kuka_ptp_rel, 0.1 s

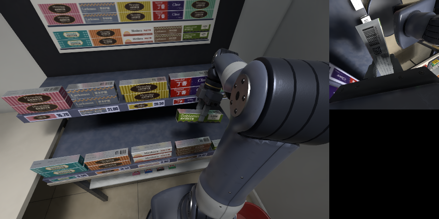R joints 21 15 88 12 99 -107, 360 -65 278, -26 33 -91, -96 3 29, 37. Torso joints 433. Base. Head -10 46. Camera 20 140 694, 69 -12 -72, -17 -99 0

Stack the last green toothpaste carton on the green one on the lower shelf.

PTP_REL {A1 3.60, A2 1.22, A3 1.11, A4 -0.52, A5 -3.15, A6 -4.49}
GRIP(0.0)
